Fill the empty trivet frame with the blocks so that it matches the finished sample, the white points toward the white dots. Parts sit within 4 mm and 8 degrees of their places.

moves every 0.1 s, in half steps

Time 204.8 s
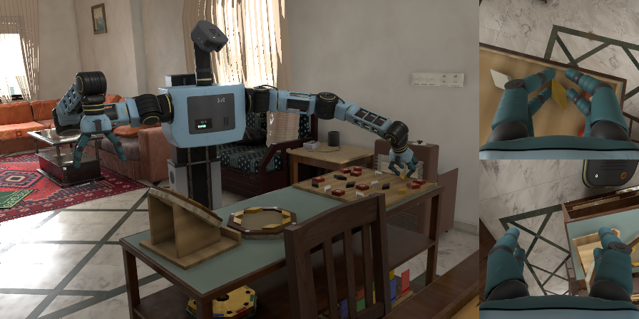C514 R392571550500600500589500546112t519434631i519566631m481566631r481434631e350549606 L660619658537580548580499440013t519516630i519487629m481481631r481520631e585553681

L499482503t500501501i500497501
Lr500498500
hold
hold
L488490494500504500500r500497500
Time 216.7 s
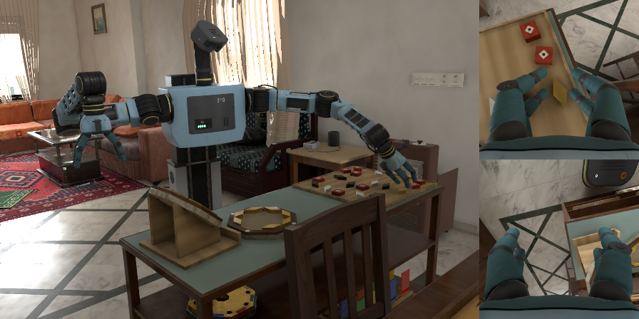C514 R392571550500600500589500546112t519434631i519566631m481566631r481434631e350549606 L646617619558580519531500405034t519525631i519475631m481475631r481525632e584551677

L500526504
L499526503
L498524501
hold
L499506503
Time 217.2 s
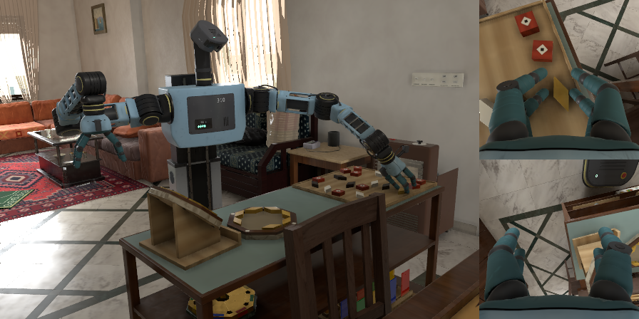C514 R392571550500600500589500546112t519434631i519566631m481566631r481434631e350549606 L646622620557580519531500405034t519525631i519475631m481475631r481525632e584553675

L499500503
hold
hold
Lt500494500i500505500m500505500r500494500
L499498503501502502500
Lt500494500i500505500r500494500
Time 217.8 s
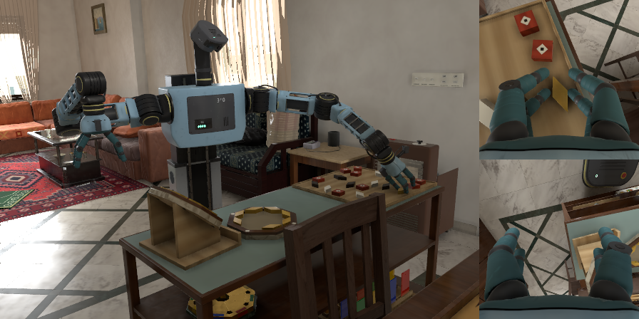C514 R392571550500600500589500546112t519434631i519566631m481566631r481434631e350549606 L646622620557580519531500405025t519520631i519479631m481479631r481521632e584553675

Lt500498499i500502500m500501500r500497499
Lt500493497i500510497m500510497r500489496
L500496500t500499500i500502500m500502500r500498500
L498490501
L498482501
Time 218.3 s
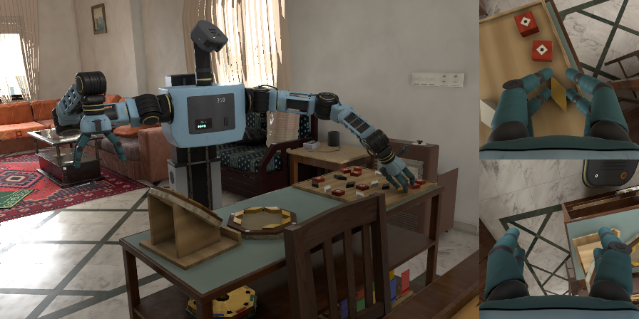C514 R392571550500600500589500546112t519434631i519566631m481566631r481434631e350549606 L646622620557580518530500405017t519517631i519484630m481480631r481519631e584553676

L499468503m500502501
L499460503t500501500m500503500
L499468503
Lm500503499r500498499
Lm500503499
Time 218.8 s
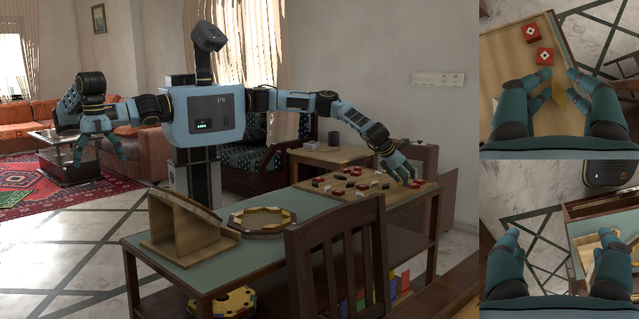C514 R392571551500600500589500546112t519434631i519566631m481566631r481434631e350549606 L646616620557580518530500405020t519518631i519482631m481481632r481519632e584551677

hold
Lm500503499r500497499
L498498501
L489490496499502498500m500503499
L474482488499506498500
L449478476497512499500
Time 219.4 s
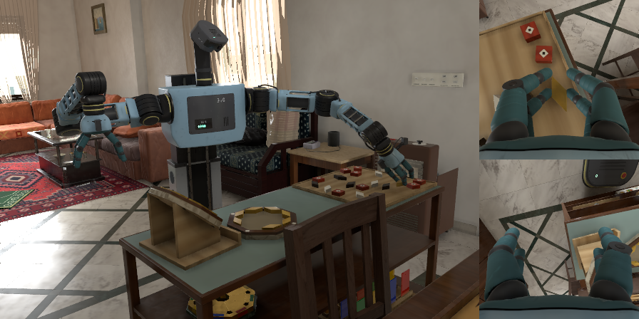C514 R392571550500600500589500546112t519434631i519566631m481566631r481434631e350549606 L644614619558580517529500404020t519518631i519482631m481481631r481519631e584550678

L426478460497520499500m500504499r500496498e503484510
L404482448496524500500
L392488441496528500500
L388492438496528500500r500496499
L386494437496530502500
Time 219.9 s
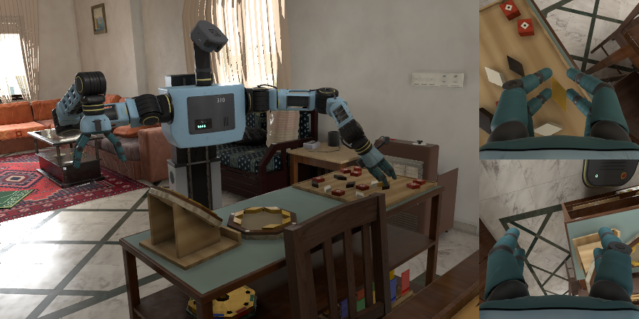C514 R392571550500600500589500546112t519434631i519566631m481566631r481434631e350549606 L622611606561579503509497400020t519518631i519482631m481481631r481519631e585548679

L385496435496528502500
L385496435496528502500r500495499
L387496434496528502500e490496456
L387496434496528502500e487494449
L387496434495526503500
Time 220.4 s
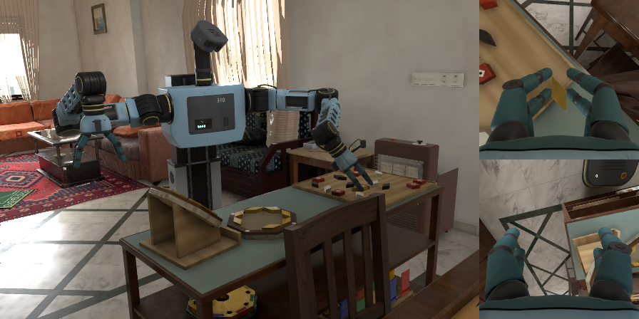C514 R392571550500600500589500546112t519434631i519566631m481566631r481434631e350549606 L597610591559580488488494401020t519518631i519482631m481481631r481519631e583548671

L388496436494526501500r500495499
L388496436495526503500m500505498
L388496436496526502500
L388496436496526502500
L388498436495524503500
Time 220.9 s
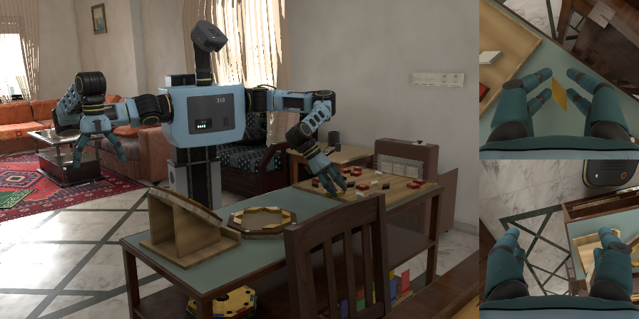C514 R392571550500600500589500546112t519434631i519566631m481566631r481434631e350549606 L574609577556579476471491405020t519518631i519482631m481482631r481519631e578548658

L386498437495524503500r500494499
L387498439495526503500
L388496438495526503500
L388496438495526503500e446502437
L388496438495526503500e443502441
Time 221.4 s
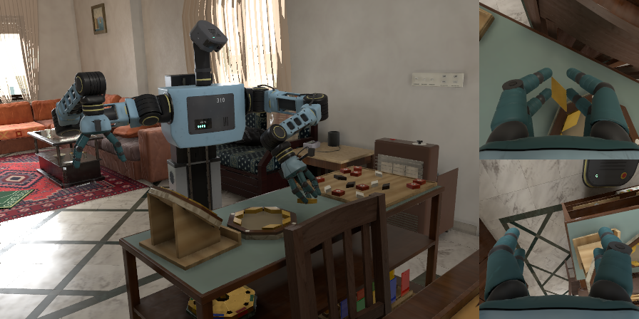C514 R391571550500600500589500546112t519434631i519566631m481566631r481434631e350549606 L547609561548579462452488413020t519518631i519482631m481481631r481519632e567550643

L387496439495526503500r500494498e436500440
L387498441495526504500
L387498441495526504500m500506499
L387500441495526504500
L387502443495528503500
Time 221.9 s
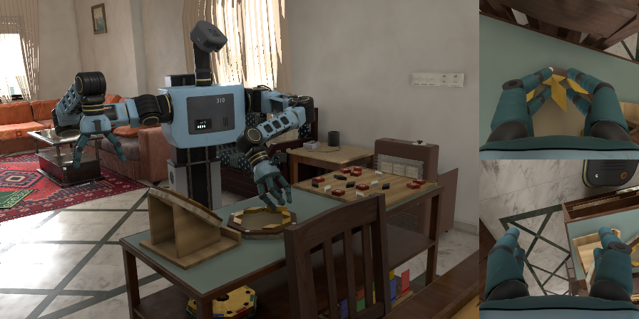C514 R391571550500600500589500546112t519434631i519566631m481566631r481434631e350549606 L521609547538579452437484424020t519518631i519482631m481481631r481518631e552551631

L390508446495530503500
L402516452495528503500
L428524466496524502500r500494498
L457530480497518504500
L484524494m500507498
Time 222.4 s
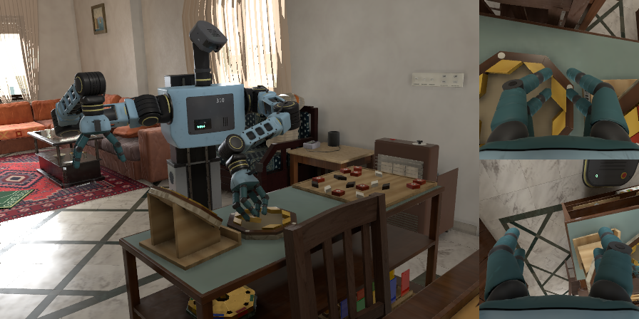C514 R391571550500600500589500546112t519434631i519566631m481566631r481434631e350549606 L504614538528579445425482436020t519518631i519482631m481481632r481518631e539554625

hold
hold
L501500502
Lr500494497
hold
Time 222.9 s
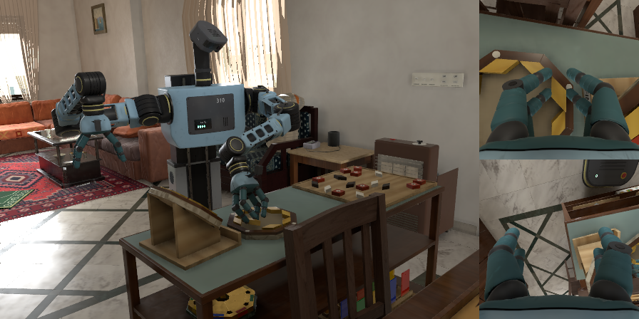C514 R391571550500600500589500546112t519434631i519566631m481566631r481434631e350549606 L503615538527579444424481437020t519518631i519482631m481481631r481518631e539555625

Lm500507497
hold
Lm500507497
L504502503499500498500m500507498r500494498
L504506503
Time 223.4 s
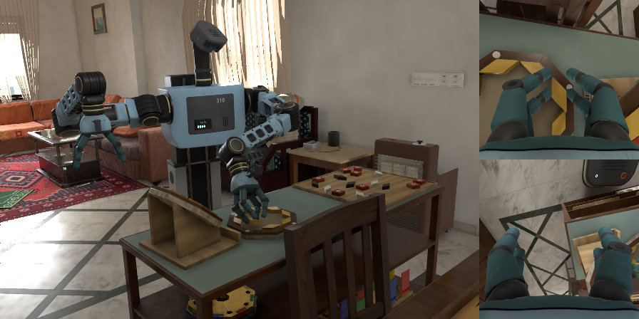C514 R391571550500600500589500546112t519434631i519566631m481566631r481434631e350549606 L504615538527578444424482437020t519518631i519482631m481482631r481519630e539555625

L504512503r500494499
L504516503
L501518502
L501516502m500507498
L500510500r500493498
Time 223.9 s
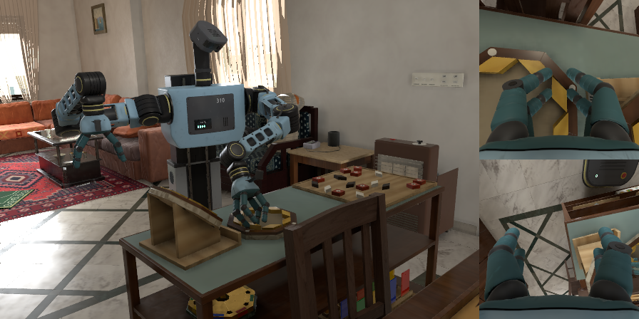C514 R391571550500600500589500546112t519434631i519566631m481566631r481434631e350549606 L504619538527578444424482437020t519518631i519482631m481482631r481519631e538557625

hold
L501502502
Lr500492498
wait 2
L501500502t500512500i500488500m500494499r500505499
Lm500491499r500507499
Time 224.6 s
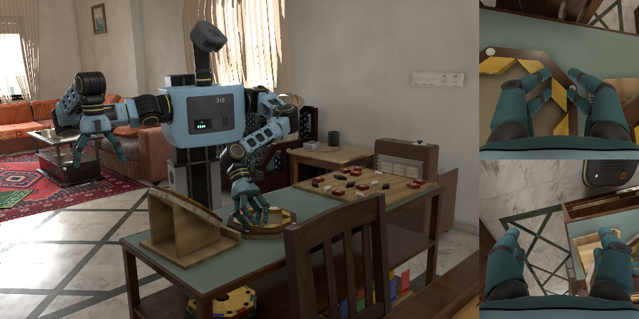C514 R391571550500600500589500546112t519434631i519566631m481566631r481434631e350549605 L504619538527578444424482437030t519524631i519478631m481480630r481520631e538557625

L500500500m500490500r500509500
L497498499i500495500m500490500r500508500
L495498498m500491501r500506501
L494498496m500491501
L494498496m500492501
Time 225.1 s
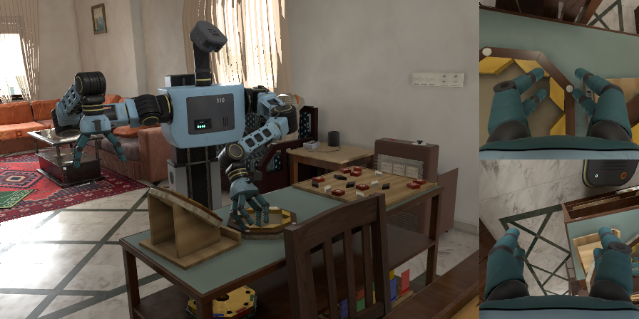C514 R391571550500600500589500546112t519434631i519566631m481566631r481434631e350549606 L503619537527578444424482437044t519530631i519471631m481472630r481529631e536557625

L491498495
L491498495m500495501
L491496495
Lm500499501
L497498499m500501501
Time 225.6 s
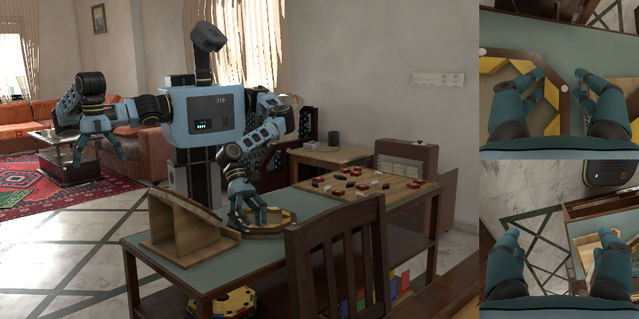C514 R391571550500600500589500546112t519434631i519566631m481566631r481434631e350549605 L501619535527578444424482437044t519530631i519470631m481465631r481530631e534557624

L501498502m500503501
L504492503m500504500
L504478505m500504500
L506462508m500503500
L526454527502500499500m500502500
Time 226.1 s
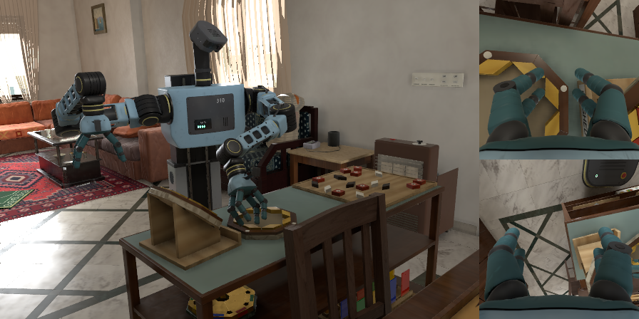C514 R391571550500600500589500546112t519434631i519566631m481566631r481434631e350549606 L502615536527578444424482437044t519530631i519470631m481469632r481530631e535556624

L551454551501498497500
L578466576503498496500
L591478589505498496500
L598490595506498495500
L599494597506498495500
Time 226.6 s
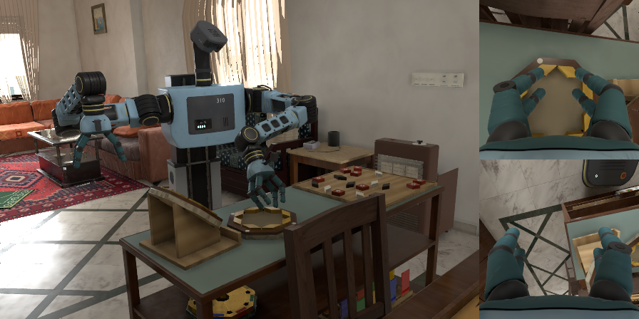C514 R392571550500600500589500546112t519434631i519566631m481566631r481434631e350549606 L519609553530578446424485437044t519530631i519470631m481469632r481530631e555550633

L600498598506496495500
L600498598506496495500
L600500598506498495500
L600500598506498495500
L600500598506498495500
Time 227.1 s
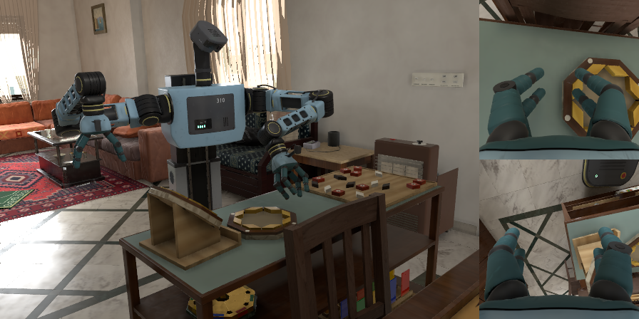C514 R391571550500600500589500546112t519434631i519566631m481566631r481434631e350549606 L541608573533579449424490435044t519530631i519470631m481469632r481530631e574548652

L600500598506496495500e557486610
L600502598e547488617
L600502598506498495500e539490623
L598502599506498495500
L598504599506498495500
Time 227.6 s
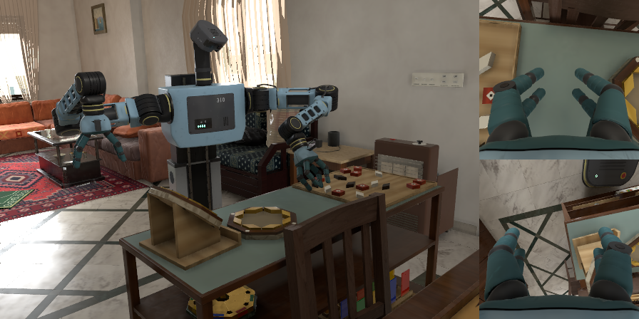C514 R392571550500600500589500546112t519434631i519566631m481566631r481434631e350549606 L563609594537580452425495434044t519530631i519470631m481469632r481530631e585546679

L600506598505496496500
L599508597505496496500
L593516593505496496500
L585522586505498496500
L561532564505498496500
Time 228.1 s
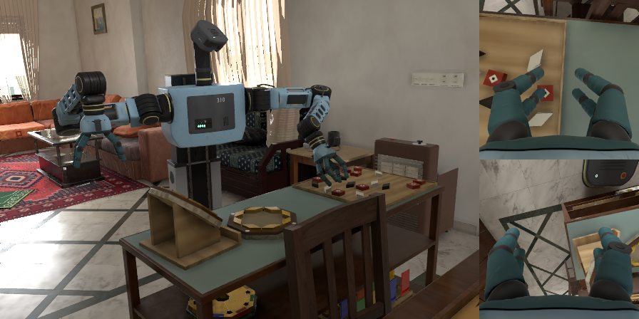C514 R392571551500600500589500546112t519434631i519566631m481566631r481434631e350549606 L583612614540580455426499433044t519530631i519470631m481469632r481530631e583547708

L537538540
L517528516
hold
hold
L499500503
hold
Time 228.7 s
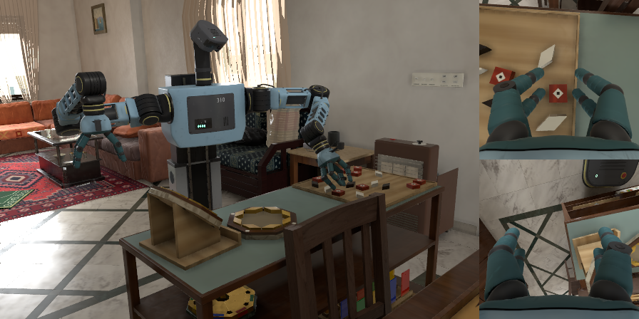C514 R392571550500600500589500546112t519434631i519566631m481566631r481434631e350549606 L586616617541580456426500432044t519530631i519470631m481469632r481530631e582548712

hold
L503502505500498500500
L504506509
L504516509
L503524507
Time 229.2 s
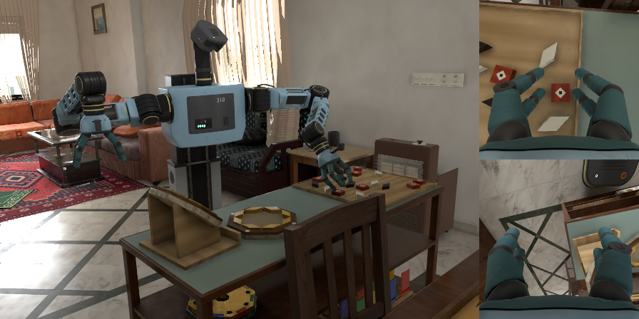C514 R392571550500600500589500546112t519434631i519566631m481566631r481434631e350549606 L587618618541580456427500432044t519530631i519470631m481469632r481530631e582548713

L502526504
L501524502500498500500
L502514504
hold
L502502504
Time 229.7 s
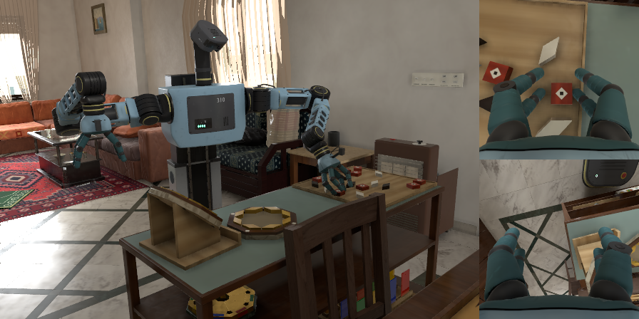C514 R392571550500600500589500546112t519434631i519566631m481566631r481434631e350549606 L587622619542580457428500431044t519530631i519470631m481469632r481530631e582549711

hold
L499502503
L499500503
hold
Lm500501499
hold
Lt500495500i500505500m500506500r500495500
Lm500505500
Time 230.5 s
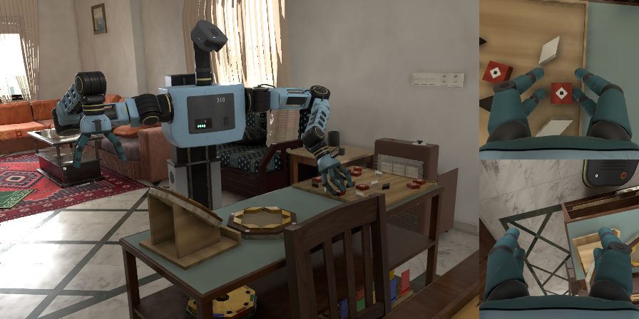C514 R392571550500600500589500546112t519434631i519566631m481566631r481434631e350549606 L587622619542580457428500431043t519530631i519471631m481471631r481529631e582549711

L500500500497500499500t500495500i500505500m500505500r500495500
Lt500496499i500505499m500505499r500494499
Lt500487496i500520494m500520494r500480494
Lt500494499i500509498m500509498r500491498
L501496502t500489497i500517494m500520493r500480493
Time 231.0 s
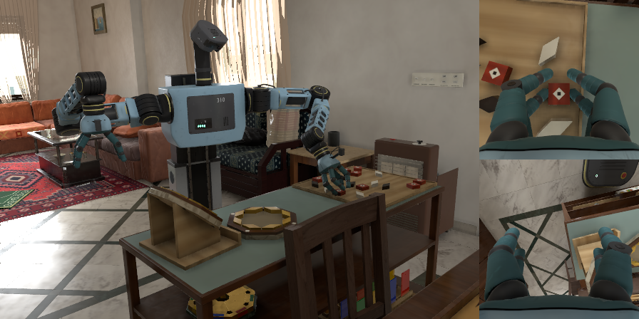C514 R392571550500600500589500546112t519434631i519566631m481566631r481434631e350549606 L587622619542579456428500431015t519517629i519486628m481477631r481523631e582549711

L501490502t500506502i500490503m500500501r500500501
L501482502i500489503r500500501
L499470503r500500501
L499462503m500501500r500499500
L498468501r500498499
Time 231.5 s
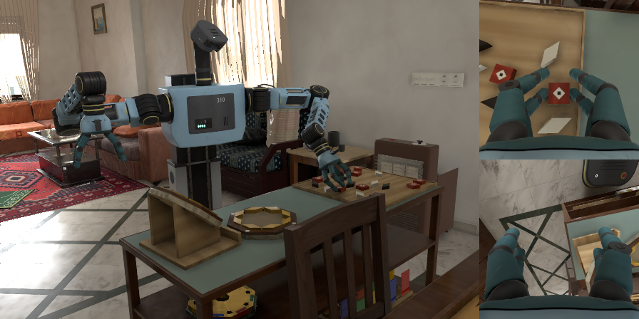C514 R392571550500600500589500546112t519434631i519566631m481566631r481434631e350549606 L588618619542579456428500431029t519523631i519478631m481475632r481525632e581548713

Lm500502499
hold
L501498502m500503499r500497499
hold
L498498501500502500500m500503499r500497499
L491488495501506502500
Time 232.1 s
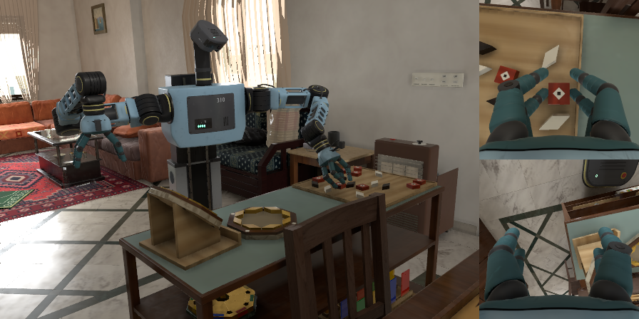C514 R392571550500600500589500546112t519434631i519566631m481566631r481434631e350549606 L587616619542579456427500431030t519523631i519477631m481476631r481524631e581548714

L478478486499510503500r500497499
L451474468498518505500m500504499
L424478452496524506500r500496499
L402482438495530507500
Re499500498 L389486431495532507500e520492422
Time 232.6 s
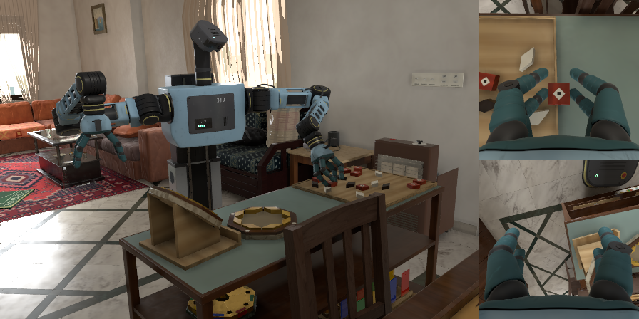C514 R392571551500600500589500546112t519434631i519566631m481566631r481434631e350549606 L578612612534580450420497440030t519523631i519477631m481476631r481524631e583548708

L384490429495532509500e518492412
L382492430495532509500e514490405
L383494432494532510500m500505499e506492402
L382494430494532512500r500495499
L382494430494532512500
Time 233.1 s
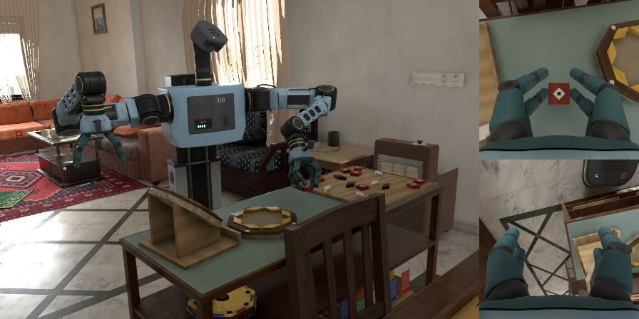C514 R392571550500600500589500546112t519434631i519566631m481566631r481434631e350549606 L550610594514580441408489463030t519523631i519477631m481476631r481524631e586546687

L380494431496532511500
L382494430496532511500m500505499e479498395
L382494430497534512500e471498398
L384494429497534512500e464498402
L385496431497536512500e461500408
